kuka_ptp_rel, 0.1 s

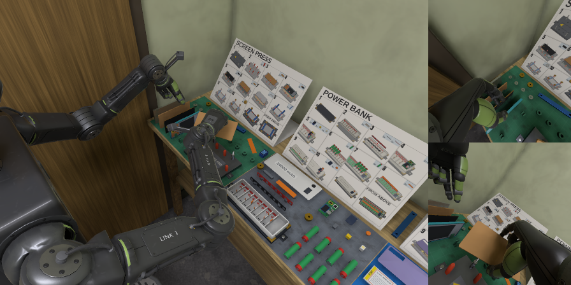R joints 64 8 -78 71 6 -39 66, 652 103 132, 47 24 -85, 77 36 53, 47, tips 15 5 125, 15 90 125, 6 44 67, -10 41 59, -21 40 54. L joints 47 21 -16 83 13 -98 88, 633 284 157, 30 -41 -86, -36 -88 30, 19, tips 15 -30 125, 23 -64 126, 6 -64 125, -10 -41 65, -22 -39 59. Torso joints 459. Base. Camera 116 -487 862, 47 52 -72, 75 -66 1

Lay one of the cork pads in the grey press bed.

R: PTP_REL {A1 0.54, A2 -0.86, A3 0.13, A4 0.06, A5 2.92, A6 -5.01, A7 -0.02}
R: GRIP(31.9)
L: PTP_REL {A1 -1.84, A2 0.68, A3 -1.42, A4 1.86, A5 -4.64, A6 -0.49, A7 3.69}
